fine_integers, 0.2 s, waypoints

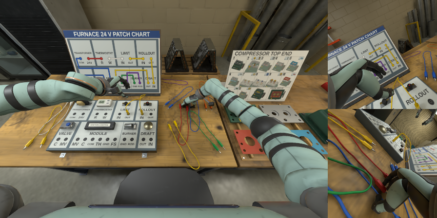R 537 -153 -2, 0 0 -100, 3 100 0, 15, tips 14 19 90, 14 56 91, 5 37 61. L 481 172 207, 17 -35 -92, -98 -6 -16, 37, tips 13 -14 104, 20 -64 105, 5 -64 105. Base. Head 0 49. Camera 121 1 569, 58 0 -81, 0 -100 0
53712,-15267,-214,467,31402,-25,1507,1360,1866,9006,1447,5597,9059,507,3669,6140,48119,17210,20661,21174,-20585,5702,3681,1307,-1443,10448,1958,-6379,10510,542,-6390,10535,0,0,0,-3,8513

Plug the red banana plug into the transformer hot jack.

53718,-15274,-188,469,31397,-32,791,1384,2354,8932,1522,5032,8925,506,3667,5859,48084,17185,20672,21173,-20581,5683,3699,1317,-1419,10448,1957,-6383,10507,541,-6466,10536,-3,0,-1,12,8494
